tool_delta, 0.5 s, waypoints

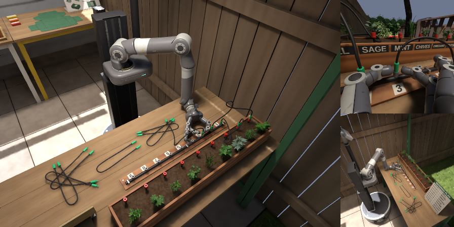R 231 999 850, 29 8 -95, -96 0 -29, 18, tips 0 -22 158, 30 100 173, 0 19 161, -30 101 173. Base. Camera 1873, 3 70 71, 100 -4 0

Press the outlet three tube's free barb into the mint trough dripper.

R509514470509476496506t500497499i500524484m500504500r500522485 B500500500
